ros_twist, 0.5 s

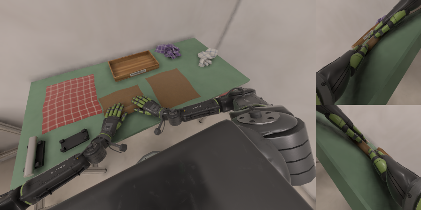R 397 -88 811, 41 23 -88, 76 44 47, 31, tips 56 103 75, 27 146 94, 5 154 102, -18 144 97, -40 123 85. L 394 65 812, 41 -22 -89, -77 44 -46, 29, tips 55 -104 75, 26 -143 97, 4 -153 102, -18 -145 97, -40 -123 85. Base. Head -25 58. Camera 83 -30 1389, 48 -22 -85, -42 -91 0

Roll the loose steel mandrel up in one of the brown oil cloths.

right_twist: {linear: {x: -0.015, y: 0.000, z: 0.002}, angular: {x: 0.00, y: 0.00, z: 0.00}}
right_gripper: {position: 0.027}
right_thumb: {thumb_x: 0.000, thumb_y: 0.000, thumb_z: 0.000}
right_index: {index_x: 0.000, index_y: -0.007, index_z: 0.009}
right_middle: {middle_x: 0.000, middle_y: 0.000, middle_z: 0.000}
right_ring: {ring_x: 0.000, ring_y: 0.000, ring_z: 0.000}
right_little: {little_x: 0.000, little_y: 0.000, little_z: 0.000}
left_twist: {linear: {x: -0.015, y: 0.000, z: 0.000}, angular: {x: 0.00, y: 0.00, z: 0.00}}
left_gripper: {position: 0.029}
left_thumb: {thumb_x: 0.000, thumb_y: 0.000, thumb_z: 0.000}
left_index: {index_x: 0.002, index_y: 0.000, index_z: 0.000}
left_middle: {middle_x: 0.000, middle_y: 0.000, middle_z: 0.000}
left_ring: {ring_x: 0.000, ring_y: 0.000, ring_z: 0.000}
left_little: {little_x: 0.000, little_y: 0.000, little_z: 0.000}
cmd_vel: {linear: {x: 0.000, y: 0.000}, angular: {z: 0.000}}
head: {pan: 0.00, tilt: 0.00}
